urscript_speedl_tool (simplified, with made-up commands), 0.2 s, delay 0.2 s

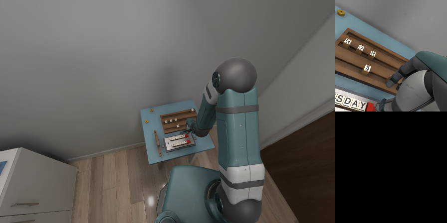R 129 800 393, -11 99 -6, 4 6 100, 17, tips 15 25 126, 16 71 128, 6 44 86. Base. Head 14 56. Camera 899, 0 83 56, 100 0 0

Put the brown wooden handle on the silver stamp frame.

speedl(in_tool([0.000, 0.000, 0.000, 0.00, 0.00, 0.00]), a=5)
rq_move(0)
set_thumb([0.000, -0.005, -0.002])
set_index([0.010, 0.025, -0.006])
set_middle([0.003, 0.032, -0.001])
set_base([0.000, 0.000, 0.00])
set_head([0.00, 0.00])
